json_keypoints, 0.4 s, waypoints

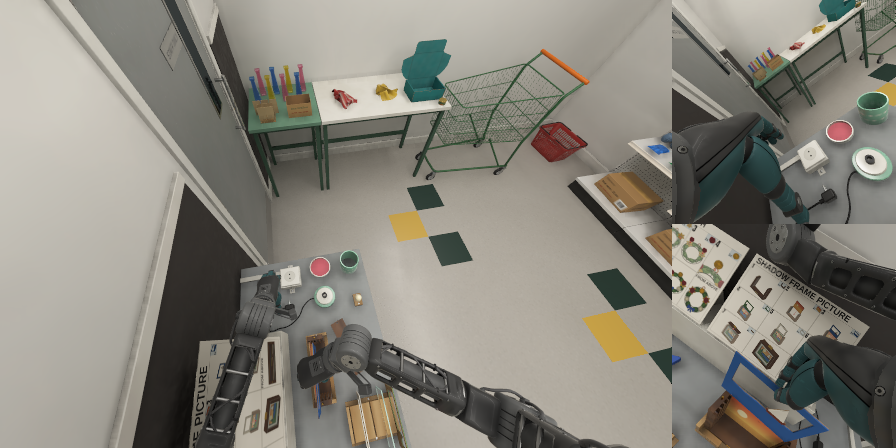R 185 56 305, -11 6 -99, -13 99 7, 0, tips 16 39 124, 21 53 125, 4 53 124, -12 48 122. L 437 144 302, 0 0 -100, -100 0 0, 96, tips 15 12 123, 21 -106 124, 4 -106 125, -13 -107 122. Base. Camera 226 -12 1066, 50 -9 -86, -19 -98 0
{"right": {"points": [198.1, 49.2, 423.9, 186.6, 46.2, 304.1, 183.9, 65.9, 305.5], "thumb": [15.7, 38.6, 124.2], "index": [21.0, 53.4, 125.5], "middle": [3.7, 53.2, 124.0], "ring": [-12.1, 48.3, 122.2]}, "left": {"points": [437.0, 143.8, 422.1, 379.1, 144.0, 302.0, 495.1, 144.0, 302.1], "thumb": [15.0, 12.0, 123.1], "index": [21.1, -105.6, 124.2], "middle": [4.0, -106.2, 125.3], "ring": [-12.6, -106.9, 121.5]}, "base": [0.0, 0.0, 0.000]}

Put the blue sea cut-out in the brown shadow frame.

{"right": {"points": [218.8, 58.8, 408.9, 206.8, 55.9, 289.1, 204.1, 75.7, 290.5], "thumb": [14.7, 46.6, 121.2], "index": [20.5, 47.1, 123.1], "middle": [3.7, 53.0, 123.9], "ring": [-11.7, 46.2, 121.3]}, "left": {"points": [436.7, 143.7, 421.9, 378.7, 143.7, 301.9, 494.7, 143.7, 301.9]}}
